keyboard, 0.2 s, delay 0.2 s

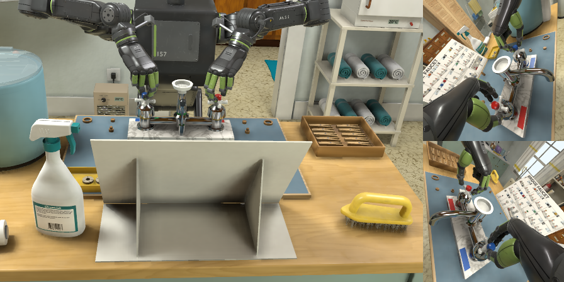R -145 603 1277, 0 100 -1, 71 -1 -70, 10, tips 15 34 123, 23 59 125, 6 60 125, -10 41 57, -22 41 52. L 59 603 1296, 0 100 -1, 61 1 79, 34, tips 15 -23 124, 24 -71 125, 6 -71 125, -10 -40 67, -21 -39 60. Base. Camera 744, 3 50 86, 100 -7 0

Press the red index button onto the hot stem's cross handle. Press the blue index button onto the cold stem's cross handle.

R> f1 x10 thumb 1 7 -4 index -1 -3 -1 middle -1 -3 -2
